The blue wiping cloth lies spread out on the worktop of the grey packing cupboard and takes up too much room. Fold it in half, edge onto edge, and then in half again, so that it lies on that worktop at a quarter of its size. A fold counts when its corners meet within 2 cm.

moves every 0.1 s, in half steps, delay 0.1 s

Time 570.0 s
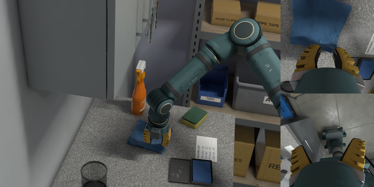C536 R678703549500600500595500469087e708610483 L526753528502599513597501478034e590654541

L500504503478502505500
hold
hold
L500502500
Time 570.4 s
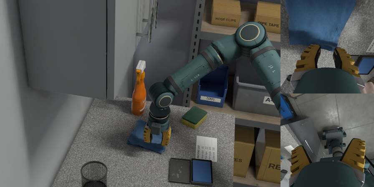C536 R678703549500600500595500469087e708610483 L526753529500600500597500476034e596659545

hold
hold
hold
L492508486496498501488
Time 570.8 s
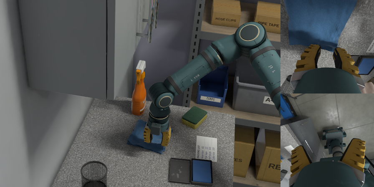C536 R678703549500600500595500469087e708610483 L526753529500600500597500476034e596660545

L485520474493498501500
L485528474496498501500
L489532483e484528502
L497528492
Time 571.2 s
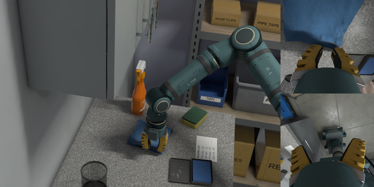C536 R678703549500600500595500469087e708610483 L524758525499600497597500478025e593663545

L499524498
L498512501
L499504498498500501496
L500504500498500501490
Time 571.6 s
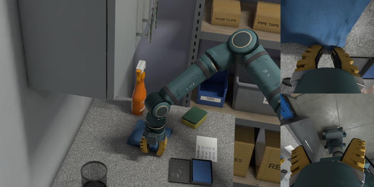C536 R678703549500600500595500469087e708610483 L523761524499600497597500478024e592666546

hold
hold
hold
L500504500500500500492
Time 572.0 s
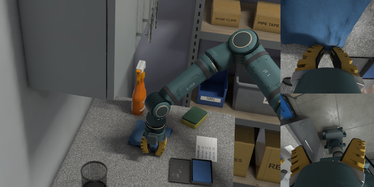C536 R678703549500600500595500469087e708610483 L523761524499600496597500478017e592666546

hold
hold
L500504500500500500493
L500502500500500500493
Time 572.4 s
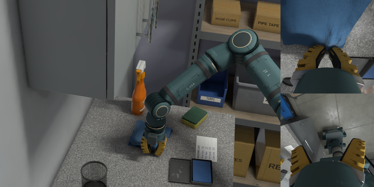C536 R678703549500600500595500469087e708610483 L523761524499600496597500477008e592666546

L500498500
hold
L500498500
hold
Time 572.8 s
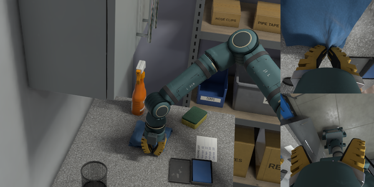C536 R678703549500600500595500469087e708610483 L523761524499600496597500477005e592666546

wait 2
L501494502
L501486502
L500482503
L500482503
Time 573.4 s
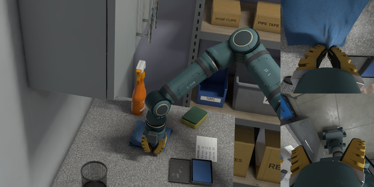C536 R678703549500600500595500469087e708610483 L524759524499600496597500478005e592665546

L500484503
L500486500
L500490500
hold
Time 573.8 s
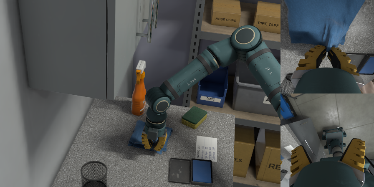C536 R678703549500600500595500469087e708610483 L523756524499600496597500477005e593663545

hold
hold
L501510502
L504516502500500500522
L504514502
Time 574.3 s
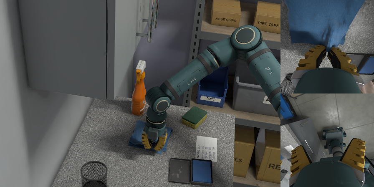C536 R678703549500600500595500469087e708610483 L524757525499600496597500477005e593662545

hold
hold
hold
hold
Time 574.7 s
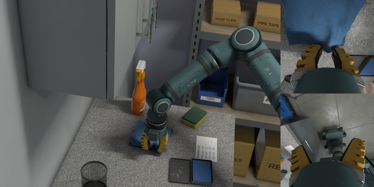C536 R678703549500600500595500469087e708610483 L524758525499600496597500477029e593663545

L500498500
L502484503500494500500e510496503
L504472505500488500500e514490502
L505474506500478500500e511492501
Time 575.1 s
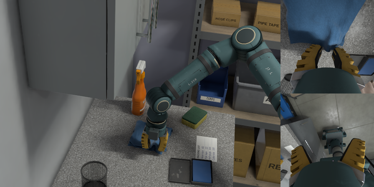C536 R678703549500600500595500469087e708610483 L524756525499600496598500480029e594663546

L504486505502468499500e506496501
L502494503502464499500e505504503
L502496503500462500500
L504496505500464500500
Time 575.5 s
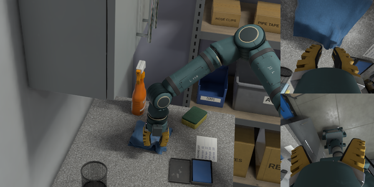C536 R678703549500600500595500469087e708610483 L525753526500600497600500502029e596662546

L505498506500462500500
L503498508503464500500
L503500508503464500500
L505500506500464500500e505508503
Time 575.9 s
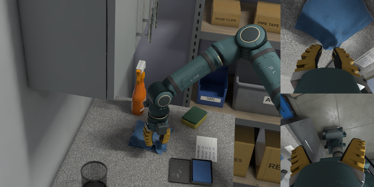C536 R678703549500600500595500469087e708610483 L526752527501600498596500529029e597662546

L505500506500462500500e509510505
L503500508500462500500e505508503
L502500506503464500500e505506503
L504500505503464500500
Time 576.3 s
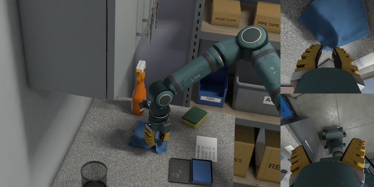C536 R678703549500600500595500469087e708610483 L527752529501600498585500553029e598664547

L505500506500464500500
L505502506500462500500
L505502506502464499500
L505500506502464499500e508506504
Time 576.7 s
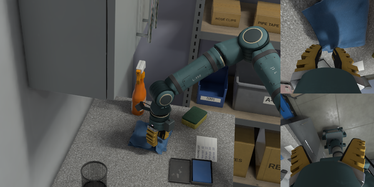C536 R678703549500600500595500469087e708610483 L528753530501600500567500574029e600664548

L503500508500464500500
L503500508501464502500
L502500506501462502500
L502500503502464499500
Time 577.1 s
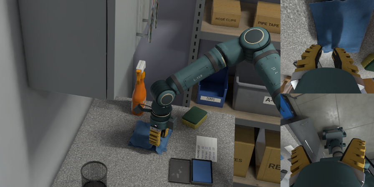C536 R678703549500600500595500469087e708610483 L528752531501600501546499589029e601665548

L502500503502466499500e504504502
L502500503500478500500
L502502503
hold
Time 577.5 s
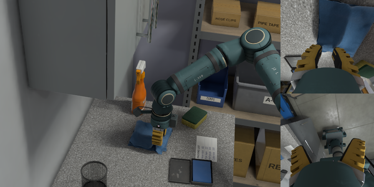C536 R678703549500600500595500469087e708610483 L529752532501600501527498596029e602666549

hold
hold
L508510494509488498500
L514520486516476498500
L513526484513478497500
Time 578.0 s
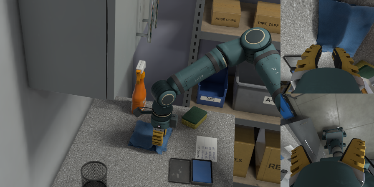C536 R678703549500600500595500469087e708610483 L530753532501600503525496597029e602665548

L510528490507488499500
L506526498503496500500e498518504
L503520500
L500512500
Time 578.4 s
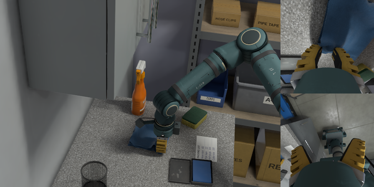C536 R678703549500600500595500469087e708610483 L532759530501599510514490598029e599666548

L502504499500500500497
L506500498
L510500497
L515502496
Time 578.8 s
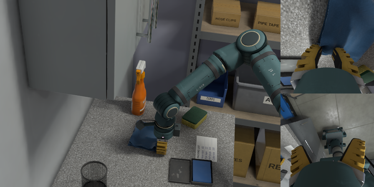C536 R678703549500600500595500469087e708610483 L532760530501599510514490598029e600667548

L513502497
L509500498
hold
L500490500
